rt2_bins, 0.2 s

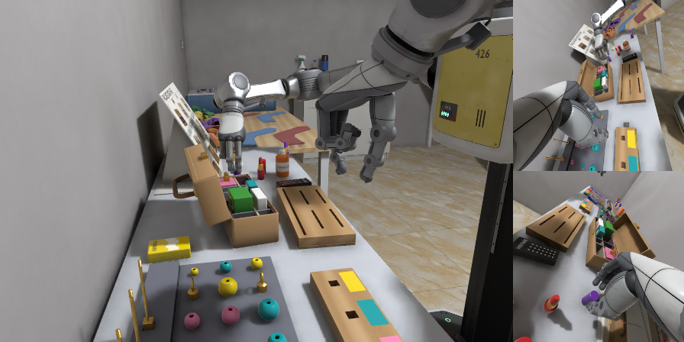R 618 -239 56, 0 0 -100, 26 96 0, 31, tips 15 27 134, 26 74 135, 7 75 136, -11 43 71. L 504 287 204, 0 0 -100, -50 87 0, 13, tips 15 -30 134, 16 -71 136, 7 -47 79, -11 -43 71. Base. Camera 698 730 354, -13 -94 -31, -99 15 -3

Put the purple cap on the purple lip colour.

0 128 128 122 128 128 128 177 128 128 128 128 128 128 128 128 128 128 128 128 128 128 128 128 128 128 223 128 128 128 128 128 128 128 128 128 128 128 128 128 128 128
